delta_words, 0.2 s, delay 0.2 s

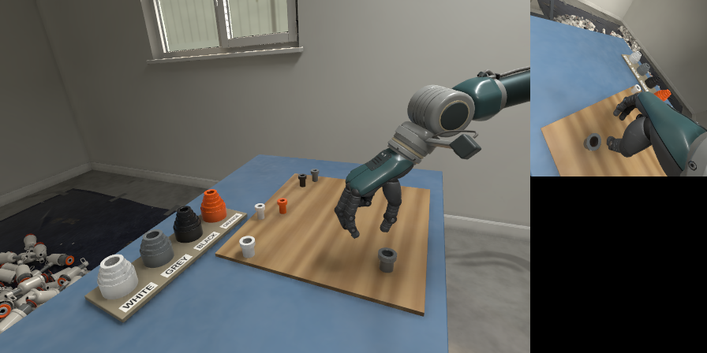R 160 310 455, 0 100 0, -100 0 -4, 40, tips 15 19 124, 24 74 125, 7 74 125, -10 40 66, -22 39 60. Base. Camera 406, -3 40 92, 100 9 0

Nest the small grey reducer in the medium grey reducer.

R right 34 down 22 near 12 ccw 6 open 1t500500500m500500500r500500500l501500499 B500500500
